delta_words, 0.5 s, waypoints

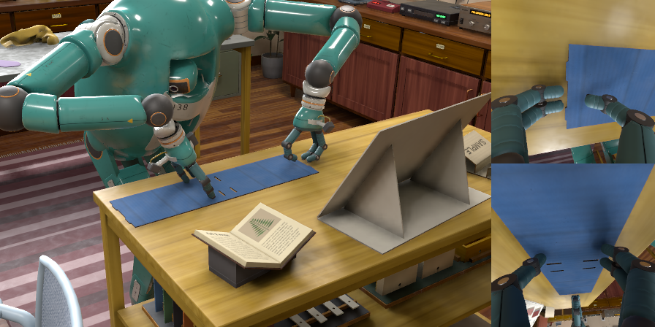R -103 665 1340, 35 89 29, -56 -5 83, 82, tips 0 -50 146, 12 49 146, -12 49 147. L 152 678 1509, -17 98 -12, -81 -21 -55, 27, tips 0 24 129, 12 -20 131, -12 -20 131. Base. Camera 687, 0 41 91, 100 -1 0

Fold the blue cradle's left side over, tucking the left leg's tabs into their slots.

R left 1 down 8 tipaway 0 open 1t500500500i500500500m500500500 L right 1 down 8 away 1 close 3t500497500i500500500m500500500 B500500500
